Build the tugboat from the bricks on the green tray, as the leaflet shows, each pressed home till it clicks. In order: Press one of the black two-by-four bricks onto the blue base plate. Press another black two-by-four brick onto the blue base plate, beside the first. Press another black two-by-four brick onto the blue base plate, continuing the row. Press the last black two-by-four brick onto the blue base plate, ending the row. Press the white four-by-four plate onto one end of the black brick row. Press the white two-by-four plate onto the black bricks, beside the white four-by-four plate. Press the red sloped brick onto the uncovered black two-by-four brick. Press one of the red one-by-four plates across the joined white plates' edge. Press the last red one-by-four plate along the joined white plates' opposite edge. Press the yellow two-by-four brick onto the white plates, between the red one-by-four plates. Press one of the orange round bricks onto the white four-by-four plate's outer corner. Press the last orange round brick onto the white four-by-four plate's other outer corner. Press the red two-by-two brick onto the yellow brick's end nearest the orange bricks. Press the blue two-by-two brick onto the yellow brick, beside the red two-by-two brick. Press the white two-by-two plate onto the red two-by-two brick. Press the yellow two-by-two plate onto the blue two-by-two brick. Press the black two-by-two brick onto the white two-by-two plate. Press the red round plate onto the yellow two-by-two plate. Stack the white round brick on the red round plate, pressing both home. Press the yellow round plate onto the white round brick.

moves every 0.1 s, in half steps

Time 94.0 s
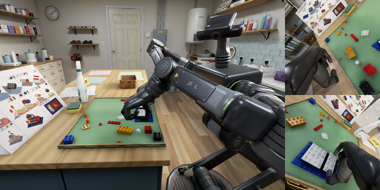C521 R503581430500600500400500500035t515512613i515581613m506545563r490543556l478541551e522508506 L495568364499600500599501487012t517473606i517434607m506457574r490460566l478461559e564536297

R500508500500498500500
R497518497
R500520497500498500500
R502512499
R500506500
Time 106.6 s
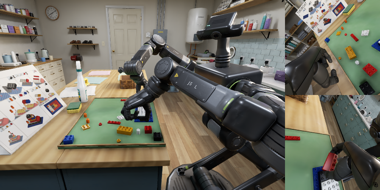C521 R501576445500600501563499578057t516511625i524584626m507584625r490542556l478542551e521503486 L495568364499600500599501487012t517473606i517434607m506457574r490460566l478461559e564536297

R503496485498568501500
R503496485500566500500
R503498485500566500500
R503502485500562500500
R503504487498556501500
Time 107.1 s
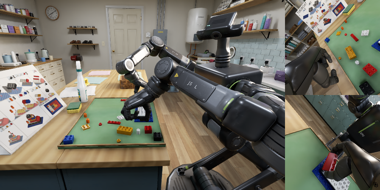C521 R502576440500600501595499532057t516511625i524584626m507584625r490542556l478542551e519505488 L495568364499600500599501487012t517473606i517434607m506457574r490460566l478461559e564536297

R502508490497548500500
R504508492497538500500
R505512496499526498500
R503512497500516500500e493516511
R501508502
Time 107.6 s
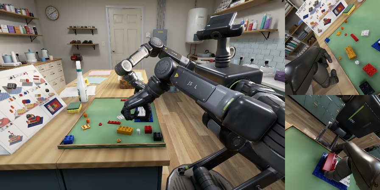C521 R502579438501600500600499502057t516511625i524584626m507584625r490542556l478542551e519507492 L495568364499600500599501487012t517473606i517434607m506457574r490460566l478461559e564536297

hold
hold
hold
hold
R502506499
R502512496
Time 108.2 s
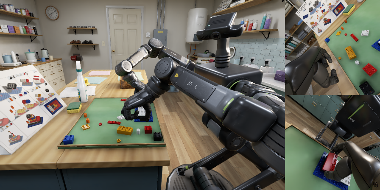C521 R502580438501600500600499501057t516511625i524584626m507584625r490542556l478542551e519508492 L495568364499600500599501487012t517473606i517434607m506457574r490460566l478461559e564536297

R501512494
R500510497
R504506499
R507502502
R503500500
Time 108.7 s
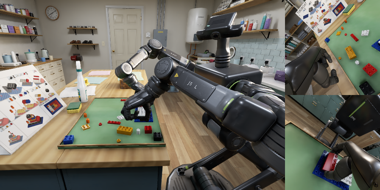C521 R502582436500600500600500501057t516511625i524584626m507584625r490542556l478542551e518509491 L495568364499600500599501487012t517473606i517434607m506457574r490460566l478461559e564536297

R497500500
R502500499
R506500498
R503500497
R499500498
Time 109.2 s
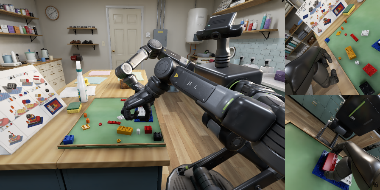C521 R502582436500600500600500501057t516511625i524584625m507584625r490542556l478542551e518509491 L495568364499600500599501487012t517473606i517434607m506457574r490460566l478461559e564536297

R498502501
R501502504
R502506506
R501512504
R503516503
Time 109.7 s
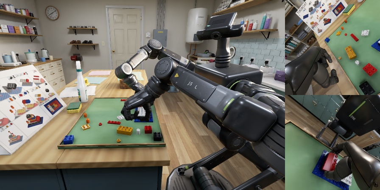C521 R502583436500600500600500501057t516511624i524584625m507584625r490542556l478542551e517510491 L495568364499600500599501487012t517473606i517434607m506457574r490460566l478461559e564536297

R503520503
R501524504
R501528504e490522503
R500530503e489528509
R500526503e489528509
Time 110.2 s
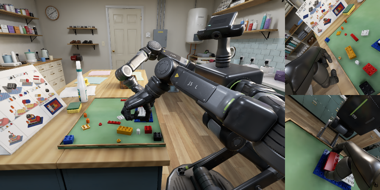C521 R502586436501600500600499501056t516511624i524583625m507583624r490542556l478542551e516512492 L495568364499600500599501487012t517473606i517434607m506457574r490460566l478461559e564536297

R501518504
hold
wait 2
R501512504t501526496i499488499m499488498
R501506504t500509500i500496500m500496500
R500502503t500499500i500501500m501500500
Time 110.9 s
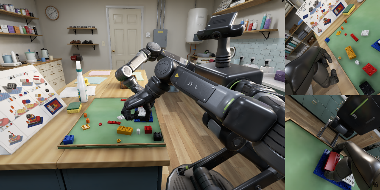C521 R502586436501600500600499501058t515510624i524584625m506584625r490542556l478542551e516514492 L495568364499600500599501487012t517473606i517434607m506457574r490460566l478461559e564536297

R500500503t500499500i500501500m500501500
R501496504t500498500i500501500m500501500
R503492503t500498500i500501500m500501500
R503484503t500494500i500505500m500505500r500499501l500499501
R503476500i500505500m500506500r500497503
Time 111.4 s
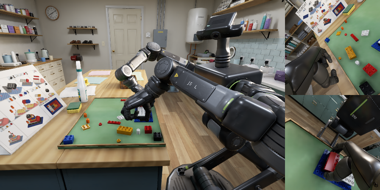C521 R502585436501600500600499501066t515506624i524587625m507587625r490542556l478541551e516513493 L495568364499600500599501487012t517473606i517434607m506457574r490460566l478461559e564536297

R501466502t500497500i500502500m500503500r500498506l500499504
R501460502m500499500l501499504
R503464503t500501500r500500503l501499506
R503472503r500500502
R501484502r500500502l500499504
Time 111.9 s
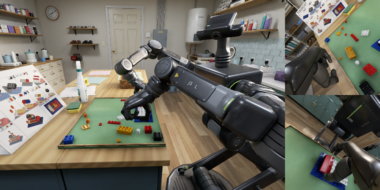C521 R502577436500600500600500501070t515504624i524590625m507589625r490540562l479539557e518510493 L495568364499600500599501487012t517473606i517434607m506457574r490460566l478461559e564536297

Rr500500502l500500502
Rr500500502
Rr500500502
hold
hold
hold
R503500503
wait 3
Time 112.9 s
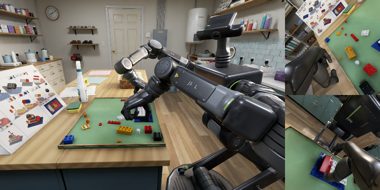C521 R502576436501600500600499501070t515504624i524590625m507589625r490540566l478539560e518510493 L495568364499600500599501487012t517473606i517434607m506457574r490460566l478461559e564536297

R503498503500496500500t500506500i500493500m500494500
R501498504500494500500t500512500i500488500m500489500
R501498504500490500500t500512500i500487500m500488500
R503498503499490498500t500511500i500488500m500488500
R503498503499490498500t500510500i500488500m500489500
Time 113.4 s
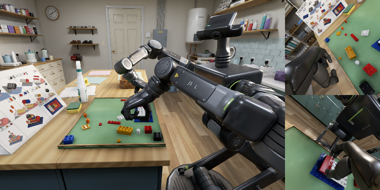C521 R502576437501600500600499508040t515518624i524573625m507574625r490540566l478539560e518510492 L495568364499600500599501487012t517473606i517434607m506457574r490460566l478461559e564536297

R501500502500490500500t500509500i500488500m500489500
R500500503500490500500t500510500i500495500m500490500
R503498503502490499500t500509500i500495500m500496500
R501498504502492499500t500504500m500497500
R501498504500492500500t500500499i500499500m500499500
